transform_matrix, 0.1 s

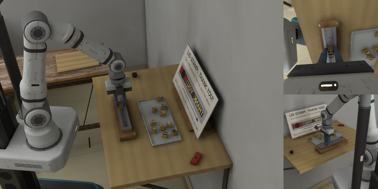R 390 168 63, 0 0 -100, 95 32 0, 23. Camera 725 -1154 1242, -13 75 -64, 99 13 -5
matrix: -0.321 0.947 0.001 0.390 0.947 0.321 -0.003 0.168 -0.003 0.000 -1.000 0.063; gripper: 0.023

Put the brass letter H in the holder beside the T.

matrix: -0.321 0.947 0.004 0.390 0.947 0.321 -0.005 0.167 -0.006 0.002 -1.000 0.063; gripper: 0.028
